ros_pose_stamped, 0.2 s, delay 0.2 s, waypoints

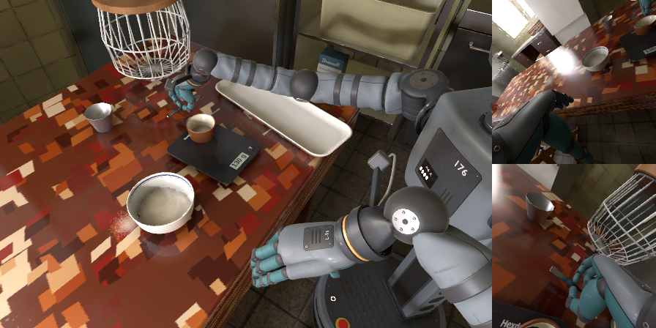R 586 -494 799, 1 0 -100, 59 -81 1, 2, tips 18 34 106, 19 57 108, 6 45 63, -11 42 56, -22 42 51. L 429 110 942, 0 0 -100, -94 34 0, 96, tips 15 12 123, 21 -106 124, 4 -106 125, -13 -107 122, -28 -104 102. Camera 551 318 1443, -13 -65 -75, -98 19 0
right_pose: {position: {x: 0.5858, y: -0.4940, z: 0.7985}, orientation: {x: 0.950, y: 0.312, z: 0.006, w: 0.001}}
right_gripper: {position: 0.0016}
right_thumb: {thumb_x: 0.0178, thumb_y: 0.0344, thumb_z: 0.1060}
right_index: {index_x: 0.0186, index_y: 0.0574, index_z: 0.1076}
right_middle: {middle_x: 0.0061, middle_y: 0.0448, middle_z: 0.0631}
right_ring: {ring_x: -0.0105, ring_y: 0.0425, ring_z: 0.0559}
right_little: {little_x: -0.0220, little_y: 0.0418, little_z: 0.0510}
left_pose: {position: {x: 0.4295, y: 0.1104, z: 0.9420}, orientation: {x: -0.575, y: 0.818, z: -0.001, w: 0.002}}
left_gripper: {position: 0.0960}
left_thumb: {thumb_x: 0.0150, thumb_y: 0.0120, thumb_z: 0.1231}
left_index: {index_x: 0.0211, index_y: -0.1056, index_z: 0.1242}
left_middle: {middle_x: 0.0040, middle_y: -0.1062, middle_z: 0.1253}
left_ring: {ring_x: -0.0126, ring_y: -0.1069, ring_z: 0.1215}
left_little: {little_x: -0.0282, little_y: -0.1044, little_z: 0.1022}

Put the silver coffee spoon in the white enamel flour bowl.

right_pose: {position: {x: 0.5989, y: -0.4150, z: 0.8605}, orientation: {x: 0.918, y: 0.393, z: 0.044, w: -0.014}}
right_gripper: {position: 0.0000}
right_thumb: {thumb_x: 0.0187, thumb_y: 0.0414, thumb_z: 0.1024}
right_index: {index_x: 0.0198, index_y: 0.0514, index_z: 0.1044}
right_middle: {middle_x: 0.0061, middle_y: 0.0449, middle_z: 0.0631}
right_ring: {ring_x: -0.0102, ring_y: 0.0424, ring_z: 0.0559}
right_little: {little_x: -0.0209, little_y: 0.0400, little_z: 0.0518}
left_pose: {position: {x: 0.4291, y: 0.1106, z: 0.9417}, orientation: {x: -0.575, y: 0.818, z: -0.002, w: 0.001}}
